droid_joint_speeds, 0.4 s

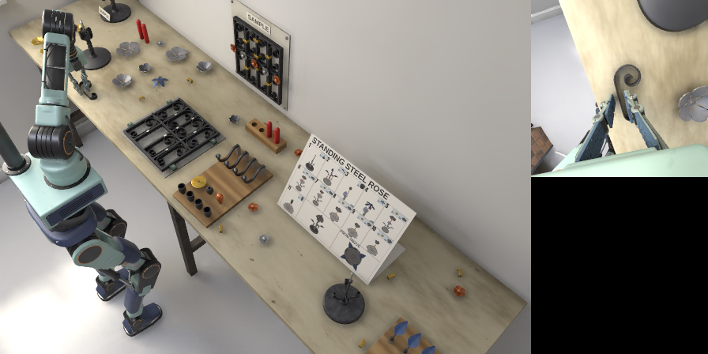R joints -43 52 24 85 -26 48 -14, 318 488 30, 0 0 -100, 100 0 0, 22. Torso joints 399. Base. Camera -162 -1185 1468, 40 45 -80, 74 -67 0

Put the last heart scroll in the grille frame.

[0.00, 0.00, 0.00, 0.00, 0.00, 0.00, 0.00, 1.00, 0.000, 0.000, 0.000, 0.000]
